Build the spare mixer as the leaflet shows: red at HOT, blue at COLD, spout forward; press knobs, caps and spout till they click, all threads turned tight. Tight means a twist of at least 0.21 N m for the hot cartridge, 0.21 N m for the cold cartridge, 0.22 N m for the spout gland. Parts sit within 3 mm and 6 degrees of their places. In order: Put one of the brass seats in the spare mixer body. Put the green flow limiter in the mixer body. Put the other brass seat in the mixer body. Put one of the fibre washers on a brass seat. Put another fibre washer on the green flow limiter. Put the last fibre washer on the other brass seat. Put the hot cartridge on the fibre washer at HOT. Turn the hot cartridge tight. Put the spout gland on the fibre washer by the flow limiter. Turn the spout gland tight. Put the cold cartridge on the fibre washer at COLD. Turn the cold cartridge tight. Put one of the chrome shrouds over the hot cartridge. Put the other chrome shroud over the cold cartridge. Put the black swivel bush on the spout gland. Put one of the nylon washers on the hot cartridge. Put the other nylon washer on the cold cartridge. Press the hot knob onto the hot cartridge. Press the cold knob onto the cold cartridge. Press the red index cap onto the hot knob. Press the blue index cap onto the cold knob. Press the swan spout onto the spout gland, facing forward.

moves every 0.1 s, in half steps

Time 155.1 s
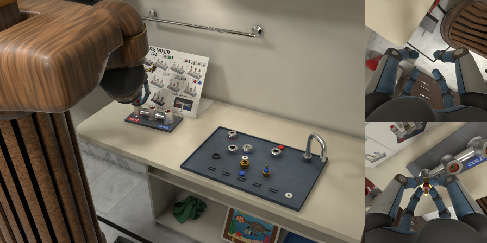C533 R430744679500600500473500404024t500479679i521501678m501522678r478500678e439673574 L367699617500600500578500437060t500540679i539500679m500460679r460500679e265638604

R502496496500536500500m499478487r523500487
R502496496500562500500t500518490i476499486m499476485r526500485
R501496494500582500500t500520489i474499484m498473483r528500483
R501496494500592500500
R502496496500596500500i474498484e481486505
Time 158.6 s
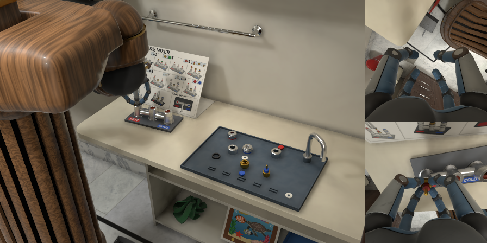C533 R430745679500600500514500401023t500479679i521500678m500522678r479500678e419662575 L367699617500600500578500437060t500540679i539500679m500460679r460500679e265638604

R502496496500500500500
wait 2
Rt500515492i480497489m496479488r521501488
Rt500505498i493499497m499493497r507500497
Rt500499500i501500500m500501500r499500500
Rt500499500i501500500m500501500
Rt500499499i502500499m500501499r499500499
Rt500498499i502500499m500502499r499500499
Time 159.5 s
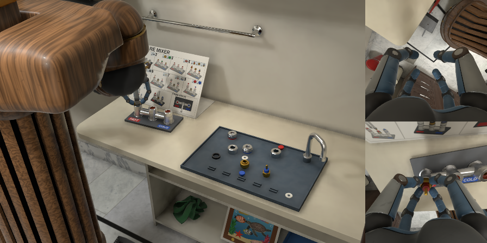C533 R430745679500600500514500401028t500477679i523501678m501524679r476500679e419662575 L367699617500600500578500437060t500540679i539500679m500460679r460500679e265638604

Rt500494500i505500500m500505500r495500500
R501496494t500494500m500506501r495500500
Rt500496500m499503501
Rt500499500i502499501
R500498497500496500500
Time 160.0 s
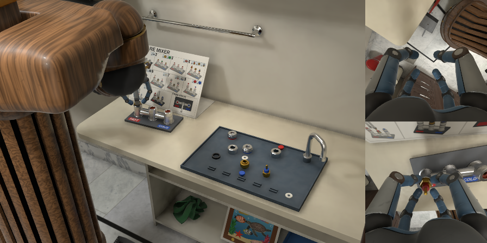C533 R430744678500600500514500401039t500471679i528500678m500529679r471500679e419662574 L367699617500600500578500437060t500540679i539500679m500460679r460500679e265638604

R502498496500474500500e506490508
R502498496500446500500
R500496497500424500500
R502498496500410500500
R502498496500404500500
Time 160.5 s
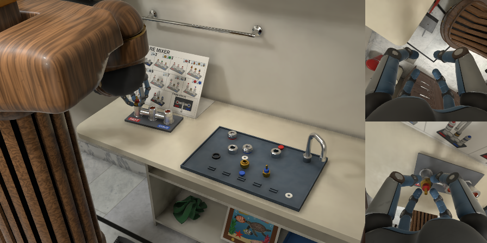C533 R430744678500600500564500423039t500471679i529500679m500529679r471500679e420663575 L367699617500600500578500437060t500540679i539500679m500460679r460500679e265638604

R502498496501404502500
R502498496501404502500
R502498496500404500500
R500498497500404500500e513494507
R502500496500404500500
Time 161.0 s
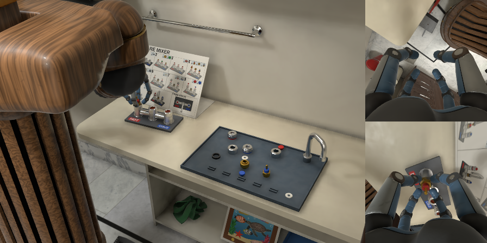C533 R430744678500600500600500504039t500471679i529500679m500529679r471500679e422665574 L367699617500600500578500437060t500540679i539500679m500460679r460500679e265638604

R502498496500404500500
R502498496500404500500
R500498497500404500500
R500498497498404501500
R502498496498404501500
